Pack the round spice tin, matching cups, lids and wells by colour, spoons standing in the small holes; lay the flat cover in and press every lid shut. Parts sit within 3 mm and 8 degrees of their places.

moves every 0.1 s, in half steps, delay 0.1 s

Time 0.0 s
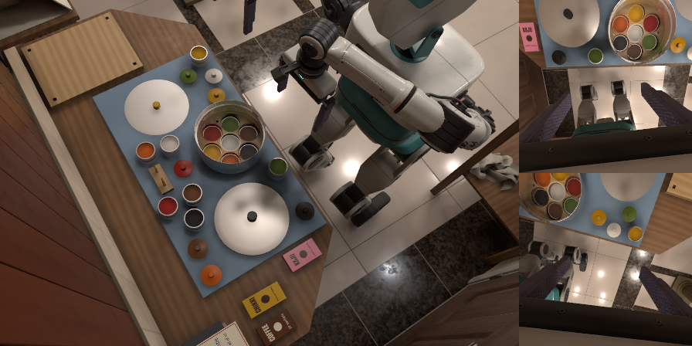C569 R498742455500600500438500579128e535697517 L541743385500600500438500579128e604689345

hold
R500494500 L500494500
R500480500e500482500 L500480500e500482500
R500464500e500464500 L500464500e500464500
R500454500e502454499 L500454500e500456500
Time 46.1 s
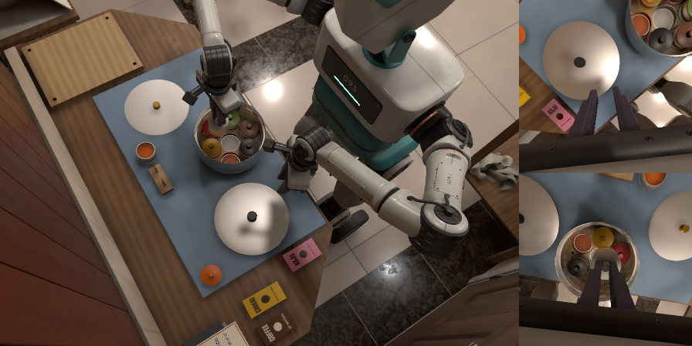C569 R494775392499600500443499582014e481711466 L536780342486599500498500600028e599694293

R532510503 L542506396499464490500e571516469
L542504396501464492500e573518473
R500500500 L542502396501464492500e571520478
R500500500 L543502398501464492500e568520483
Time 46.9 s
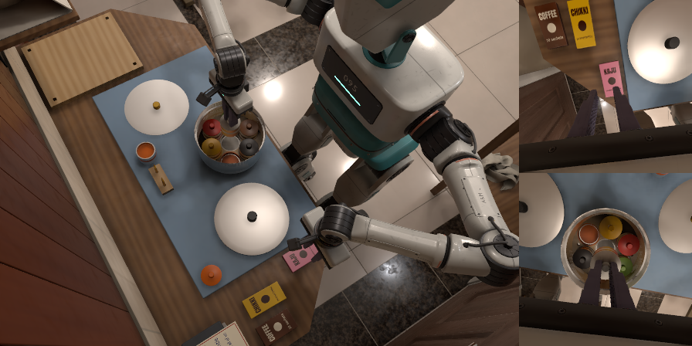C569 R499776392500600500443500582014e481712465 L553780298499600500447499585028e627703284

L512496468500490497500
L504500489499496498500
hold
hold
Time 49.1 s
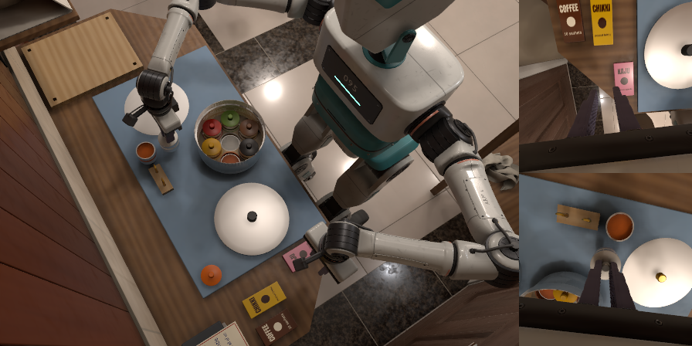C569 R454793387500600500443500582014e478722458 L555780294500600500443500582028e629704284

hold
hold
R499520498
R497540497
R497540497
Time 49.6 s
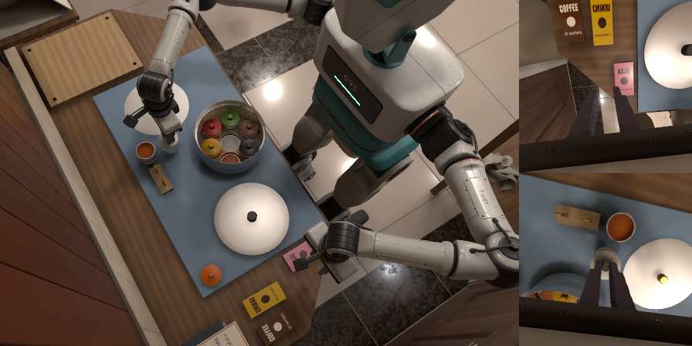C569 R454797387500600500443500582014e478724457 L555780294500600500443500582028e629704284

R500530500
R500524500498500501500
R500524500
R500530500
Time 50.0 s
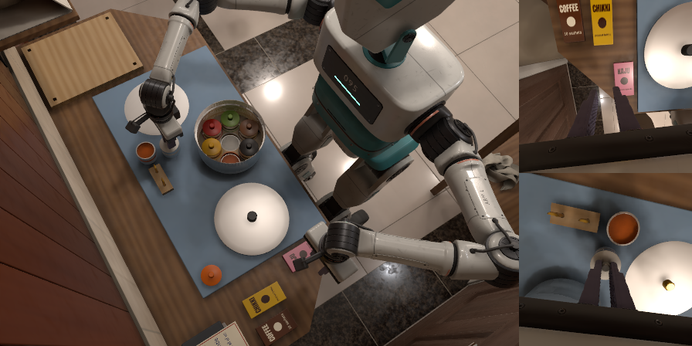C569 R454801386499600500443500582014e478726457 L555780294500600500443500582028e629704284

R498540501
R497542500
R497536500
R498508501
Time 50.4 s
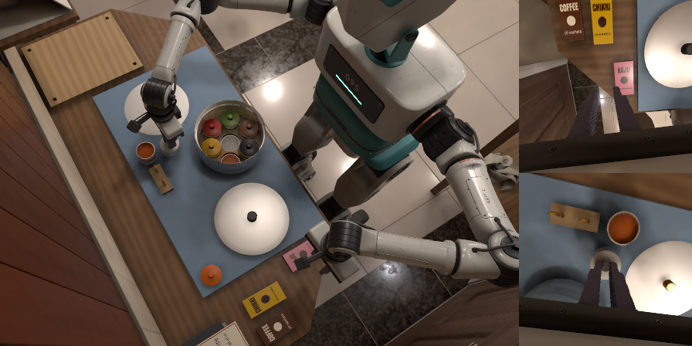C569 R454801386499600500443500582014e478726457 L556780295500600500443500582028e629704284

R500472500
R506430500
R518398503
R532398506e506448513
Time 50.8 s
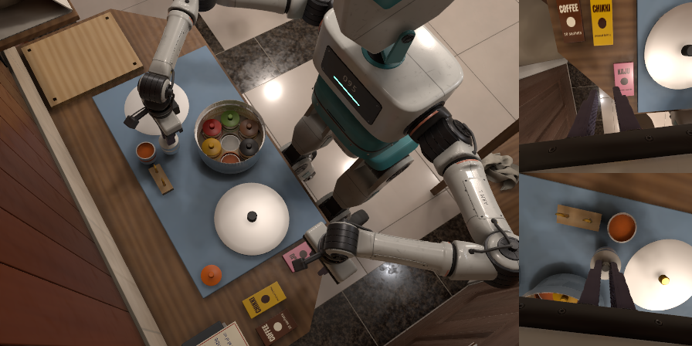C569 R456789387500600499443500582014e478721459 L555780294500600500443500582028e629704284

R546412507e506454513
R566430508
R583448512
R594472513
